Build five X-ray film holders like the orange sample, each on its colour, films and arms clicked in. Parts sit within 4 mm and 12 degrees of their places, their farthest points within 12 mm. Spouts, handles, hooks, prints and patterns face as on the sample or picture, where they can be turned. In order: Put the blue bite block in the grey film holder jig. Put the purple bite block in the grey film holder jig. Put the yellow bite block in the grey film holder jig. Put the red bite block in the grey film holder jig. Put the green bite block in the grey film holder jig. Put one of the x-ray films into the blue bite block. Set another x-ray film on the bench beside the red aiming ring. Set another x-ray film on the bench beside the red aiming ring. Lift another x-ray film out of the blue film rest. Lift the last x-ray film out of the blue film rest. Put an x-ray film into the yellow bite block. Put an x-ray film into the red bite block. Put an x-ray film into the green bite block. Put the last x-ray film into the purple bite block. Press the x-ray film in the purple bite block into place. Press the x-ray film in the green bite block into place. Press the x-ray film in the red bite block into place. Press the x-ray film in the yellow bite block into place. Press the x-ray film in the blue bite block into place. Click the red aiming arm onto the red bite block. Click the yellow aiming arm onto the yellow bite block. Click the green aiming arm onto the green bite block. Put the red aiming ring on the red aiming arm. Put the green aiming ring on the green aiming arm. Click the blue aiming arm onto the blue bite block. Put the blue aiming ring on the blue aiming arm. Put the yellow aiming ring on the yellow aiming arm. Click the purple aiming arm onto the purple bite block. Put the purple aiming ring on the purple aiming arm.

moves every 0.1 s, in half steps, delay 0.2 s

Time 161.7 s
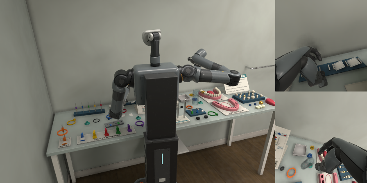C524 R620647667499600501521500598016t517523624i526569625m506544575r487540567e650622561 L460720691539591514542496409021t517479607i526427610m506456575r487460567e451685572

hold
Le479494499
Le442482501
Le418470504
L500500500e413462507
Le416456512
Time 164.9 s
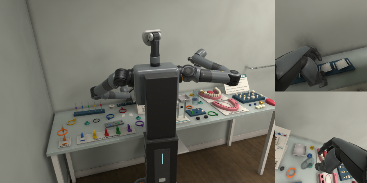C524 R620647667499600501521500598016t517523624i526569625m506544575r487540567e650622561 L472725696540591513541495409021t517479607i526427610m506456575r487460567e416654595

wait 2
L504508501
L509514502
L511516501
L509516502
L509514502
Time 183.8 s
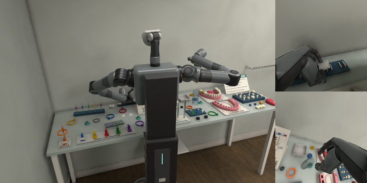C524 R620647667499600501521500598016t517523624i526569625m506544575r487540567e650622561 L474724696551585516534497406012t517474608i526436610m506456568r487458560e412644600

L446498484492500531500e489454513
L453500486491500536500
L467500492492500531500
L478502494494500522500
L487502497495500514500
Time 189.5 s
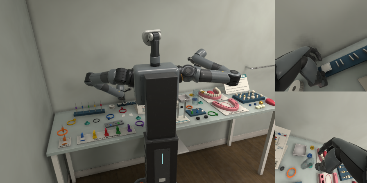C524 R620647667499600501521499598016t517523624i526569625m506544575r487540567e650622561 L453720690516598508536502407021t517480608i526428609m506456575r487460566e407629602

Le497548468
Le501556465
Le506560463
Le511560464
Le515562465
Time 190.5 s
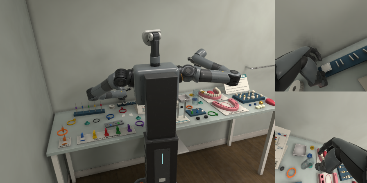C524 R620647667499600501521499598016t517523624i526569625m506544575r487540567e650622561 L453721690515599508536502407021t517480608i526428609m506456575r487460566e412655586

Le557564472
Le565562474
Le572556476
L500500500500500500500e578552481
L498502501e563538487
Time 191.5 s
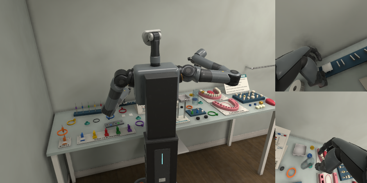C524 R620647667499600501521499598016t517523624i526569625m506544575r487540567e650622561 L453721690516598508536501407021t517480608i526428609m506456575r487460566e438680575

L505498503501528504500
L503498503501540504500i500498500
L505498503502550506500
L504498501500554506500
L506498500500558506500
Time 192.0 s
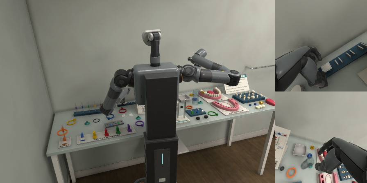C524 R620647667499600501521500598016t517523624i526569625m506544575r487540567e650622561 L454721690514599505519502402023t517481608i526426609m506456575r487460566e433677576

L505496503502558506500
L507496502502558506500
L506498500504558505500
L504498501504560505500
L504498501504560505500
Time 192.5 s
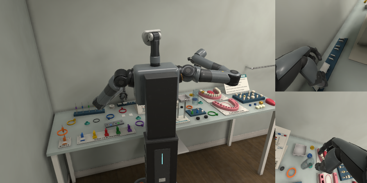C524 R620647667499600501521499598016t517523624i526569625m506544575r487540567e650622561 L455720691509600499466502406024t517481608i526426609m506456575r487460566e421667582

L504496501505558503500
L506498500505556503500
L506498500505552503500
L504498501503538503500
L502498501503526503500
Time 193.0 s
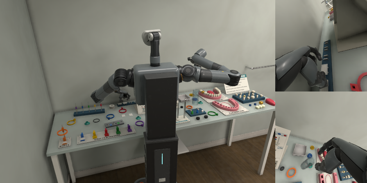C524 R620647667499600501521499598016t517523624i526569625m506544575r487540567e650622561 L456720691504600500422503437024t517481608i526426609m506456575r487460566e418659592

L500498500501516502500
L500500500500510500500
L500500500500506500500
L500500500500504500500
hold
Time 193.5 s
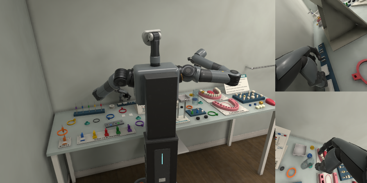C524 R620647667499600501521499598016t517523624i526569625m506544575r487540567e650622561 L456719691502600501409502458024t517481608i526426609m506456575r487460566e420657598

hold
hold
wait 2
L500512500
L500522500
L500528500
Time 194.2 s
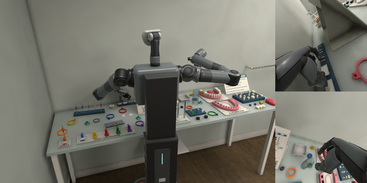C524 R620647667499600501521499598016t517523624i526569625m506544575r487540567e650622561 L456720691502600501409502459024t517481608i526426609m506456575r487460566e420657598

L501530502500498500500
L501524502
L500516500
hold
hold
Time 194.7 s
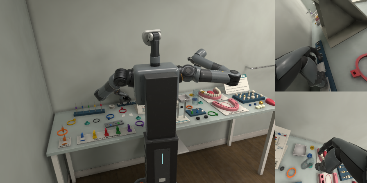C524 R620647667499600501521499598016t517523624i526569625m506544575r487540567e650622561 L456727692502600501409502459024t517481608i526426609m506456575r487460566e423659599

hold
hold
hold
Lt500495500i500505500
hold
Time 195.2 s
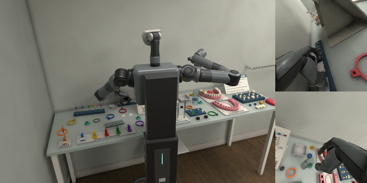C524 R620647667499600501521499598016t517523624i526569625m506544575r487540567e650622561 L456727692502600501409502459024t517481608i526426609m506456575r487460566e423659599

Li500505500
Lt500501500i500500501
Lt500500499i500502499m500500499
Lt501498499i500503498m500500497r500500497
hold
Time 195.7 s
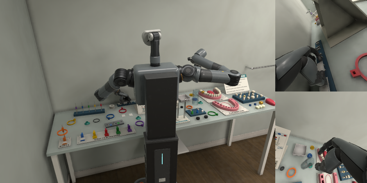C524 R620647667499600501521499598016t517523624i526569625m506544575r487540567e650622561 L456727692502600501409502459019t517478608i526430609m506456575r487460566e423659599

Lt501496499i500504499m500500497r500500497
Lm500500497r500500497
Lt500497499m500500497r500500497
Lm500500497
L500498500m500500497r500500497
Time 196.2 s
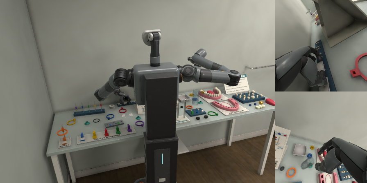C524 R620647667499600501521499598016t517523624i526569625m506544575r487540567e650622561 L456727692502600501409502459018t518478607i526430609m506456570r487460562e423659599

L500494500
L500486500m500500497r500499498
L500478500
L499464496
L497450490
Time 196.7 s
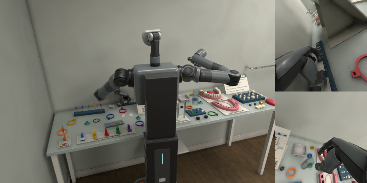C524 R620647667499600501521500598016t517523624i526569625m506544575r487540567e650622561 L456725692502600501409502459018t517478607i526430609m506456566r487459559e423659599

L493432481
L490412472
L488396462
L485388452500502500500
L484384448
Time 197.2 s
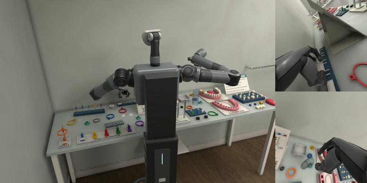C524 R620647667499600501521500598016t517523624i526569625m506544575r487540567e650622561 L455707687502600501409502458018t517478607i526430609m506456565r487459558e416655594

L482382449e456446462
L481388445498500501500
L479400439
L474420426
L468442411498502499500
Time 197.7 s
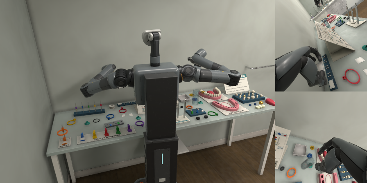C524 R620647667499600501521500598016t517523624i526569625m506544575r487540567e650622561 L451676673501600502409502459018t517478607i526430609m506456565r487459558e403642582

L464466398
L461488388
L460498382e511508379
L457500379
L454500378
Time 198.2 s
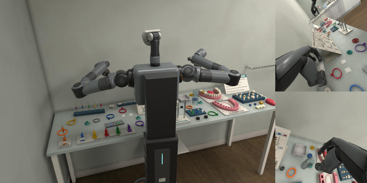C524 R620647667499600501521500598016t517523624i526569625m506544575r487540567e650622561 L442665647501600502408502460018t517477607i526430609m506456565r487459558e397632558

L454502378496502501500
L456502377
L456502377
L456502375
L456502375498502501500e582508413
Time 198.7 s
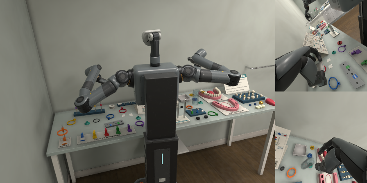C524 R620647667499600501521500598016t517523624i526569625m506544575r487540567e650622561 L431665614501600501408502461018t517477607i526430609m506456565r487459558e410642526

L459508381
L462518392
L467534409
L472552427498502499500
L478570442
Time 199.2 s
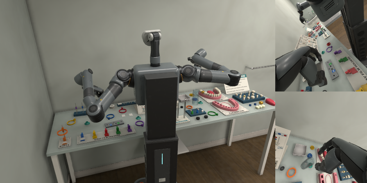C524 R620647666499600501521499598016t517523624i526569625m506544575r487540567e650622561 L420667583501600501407501462018t517477607i526430609m506456565r487459558e432646503

L484582455
L486588462
L486588462
L486588462
L486586464
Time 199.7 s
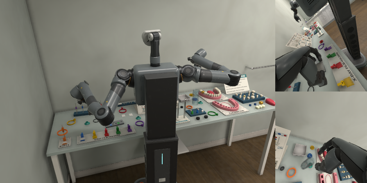C524 R620647667499600501521500598016t517523624i526569625m506544575r487540567e650622561 L415688568502600500407502463018t517477607i526430609m506456565r487459558e446649498

L486586464
L486584464
L490570470500500500500
L492550479
L494532487
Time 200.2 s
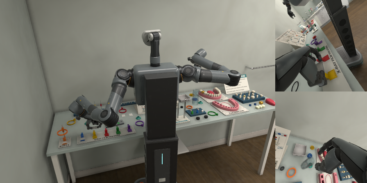C524 R620647667499600501521499598016t517523624i526569625m506544575r487540567e650622561 L411712558502600500407501463018t517477607i526430609m506456565r487459558e452652497

L498520492
L499512496
L499508496
hold
hold
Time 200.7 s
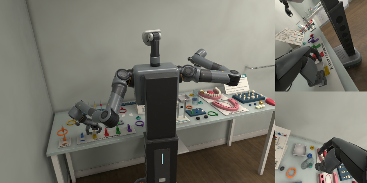C524 R620647667499600501521499598016t517523624i526569625m506544575r487540567e650622561 L410719555502600500407501463018t517477607i526430609m506456565r487459558e453653498

hold
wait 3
L499510502
L497518505502502501500
L498524507504502501500
L498526507504502501500
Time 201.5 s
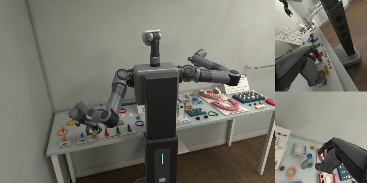C524 R620647667499600501521499598016t517523624i526569625m506544575r487540567e650622561 L409721555501600500407501463018t517477607i526430609m506456565r487459558e453653498

L498524509
L498518507
L497514505
L499510504
L499508502
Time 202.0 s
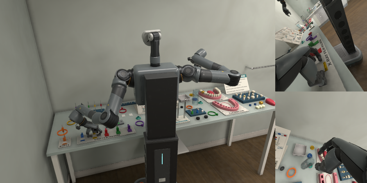C524 R620647667499600501521499598016t517523624i526569625m506544575r487540567e650622561 L409727557501600502406502465018t517477607i526430609m506456565r487459558e452656501

L501506502
L499506502
hold
L499504502500500500500
hold
L499504502500500500500
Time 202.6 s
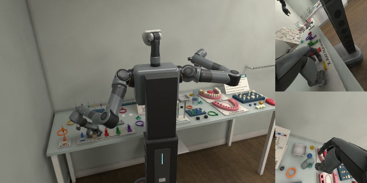C524 R620647666499600501521499598016t517523624i526569625m506544575r487540567e650622561 L409728558501600502406502465018t517477607i526430609m506456564r487459558e451657501

hold
hold
Lt500499500i500502499
Lt499500500i500501500
Lt500501500i500499500
Lt500502500i500498500
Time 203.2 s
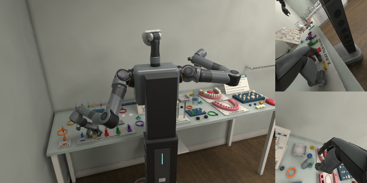C524 R620647666499600501521499598016t517523624i526569625m506544575r487540567e650622561 L409728558500600503406502465018t517478607i526430609m506456564r487459558e452656501

Lt500503500i500497500
Lt500504500i500496500
Lt500502500
hold
L498500501
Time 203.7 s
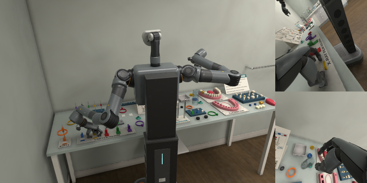C524 R620647666499600501521499598016t517523624i526569625m506544575r487540567e650622561 L409728558500600503406502465022t517481607i526427609m506456564r487459558e452657501

L498496501
L498492501
L499490498
L501492498m500500503r500501503
L501494498m500500506r500501505
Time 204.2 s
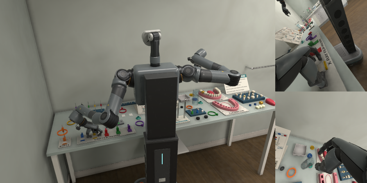C524 R620647667499600501521500598016t517523624i526569625m506544575r487540567e650622561 L409727558501600503406502465024t517481607i526426609m506456565r487459558e452656501

Lm500501507r500501506
Lm500500506r500500505
Lm500500504
Lr500500502
hold
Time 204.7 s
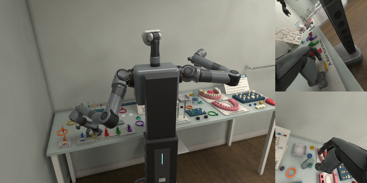C524 R620647667499600501521499598016t517523624i526569625m506544575r487540567e650622561 L409726557501600503406502465024t517481607i526426609m506457573r487460565e452656500

Lm500500501
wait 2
L500482500t500503500i500498500
L501466504
L505468517
L510478537
L517484564
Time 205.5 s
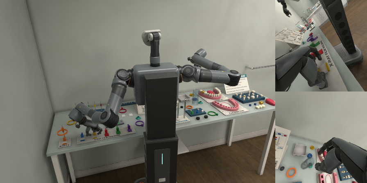C524 R620647667499600501521499598016t517523624i526569625m506544575r487540567e650622561 L409722558501600503406502465026t517483607i527424609m506456575r487460566e452655499

L522488589
L528494609498498501500
L533500620
L534502625
L534500625499500498500
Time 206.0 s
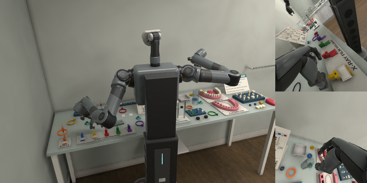C524 R620647667499600501521499598016t517523624i526569625m506544575r487540567e650622561 L414718577500600502407501464028t517484608i527424609m506456575r487460566e447659505

L534500623499498498500
L534500623
L534500625e473538592
L534500625e477534599
L536502623500498500500e480528603
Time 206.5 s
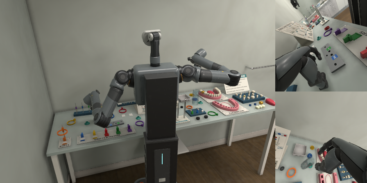C524 R620647667499600501521499598016t517523624i526569625m506544575r487540567e650622561 L424719611501600501407501463028t517484608i527424609m506456575r487460566e435670525

L534502623e485522606
L534500625
L536500625502498499500
L536500623
L536500623
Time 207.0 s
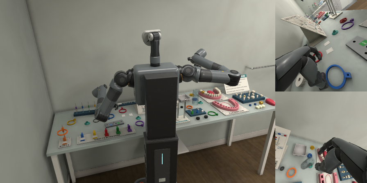C524 R620647667499600501521499598016t517523624i526569625m506544575r487540567e650622561 L433719645501600500407501462028t517484608i527424609m506456575r487460566e430677554

L535502619499500498500
L532504609
L522506581502498499500
L514506550
L510504528
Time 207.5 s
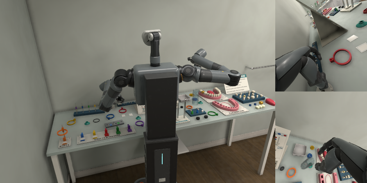C524 R620647667499600501521499598016t517523624i526569625m506544575r487540567e650622561 L442719678502600499408501461028t517484608i527424609m506456575r487460566e432674586

L507502517
L503502512
L502502508500500500500
hold
L500500500
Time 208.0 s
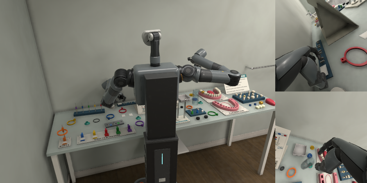C524 R620647666499600501521499598016t517523624i526569625m506544575r487540567e650622561 L444720687502600500408502460028t517484608i527424609m506456575r487460566e434672594

hold
hold
hold
hold
L498510501500498500500
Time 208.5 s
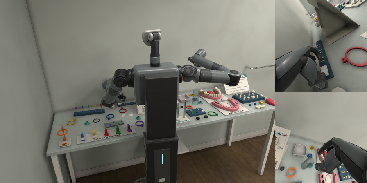C524 R620647667499600501521499598016t517523624i526569625m506544575r487540567e650622561 L445720687502600500408502460028t517484608i527424609m506456575r487460566e435671594

L496520499
L496526499500498500500
L496526501501498502500
L498520501501498502500
L500512500
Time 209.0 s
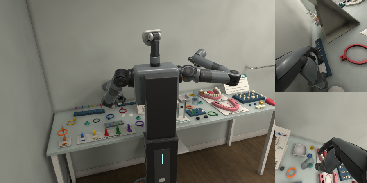C524 R620647667499600501521499598016t517523624i526569625m506544575r487540567e650622561 L444725687502600500409501459028t517484608i527424609m506456575r487460566e435672594

L500508500
hold
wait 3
Lt500495500i499505500
hold
Li499505500
